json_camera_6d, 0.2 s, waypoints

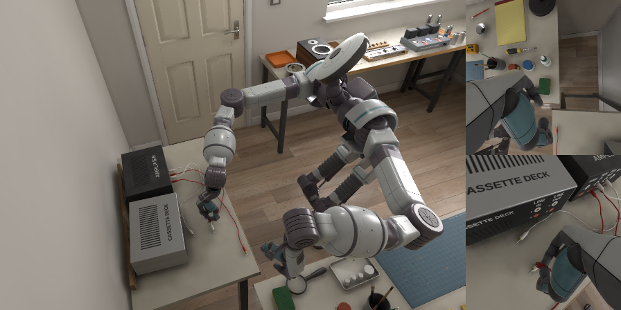R -93 298 1435, 32 90 31, -67 -2 74, 0, tips 25 45 133, 28 69 135, 9 56 78. L 122 334 1004, -49 19 85, -60 -78 -17, 16, tips 24 -33 133, 25 -84 135, 8 -54 93. Base. Camera 1277, -4 -71 -70
{"right": {"position": [-0.093, 0.298, 1.435], "rotation": [-0.673, 0.443, -0.592, -0.668, -0.021, 0.744], "gripper": 0.000, "thumb": [0.025, 0.045, 0.133], "index": [0.028, 0.069, 0.135], "middle": [0.009, 0.056, 0.078]}, "left": {"position": [0.122, 0.334, 1.004], "rotation": [-0.635, 0.592, -0.497, -0.599, -0.783, -0.167], "gripper": 0.016, "thumb": [0.024, -0.033, 0.133], "index": [0.025, -0.084, 0.135], "middle": [0.008, -0.054, 0.093]}, "base": [0.000, 0.000, 0.000]}

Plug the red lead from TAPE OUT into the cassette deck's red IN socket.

{"right": {"position": [-0.094, 0.298, 1.445], "rotation": [-0.786, 0.389, -0.480, -0.532, -0.031, 0.846], "gripper": 0.001, "thumb": [0.028, 0.063, 0.125], "index": [0.032, 0.047, 0.117], "middle": [0.009, 0.056, 0.078]}, "left": {"position": [0.122, 0.334, 1.004], "rotation": [-0.635, 0.592, -0.497, -0.599, -0.783, -0.167], "gripper": 0.016, "thumb": [0.024, -0.033, 0.133], "index": [0.025, -0.084, 0.135], "middle": [0.008, -0.054, 0.092]}, "base": [0.000, 0.000, 0.000]}
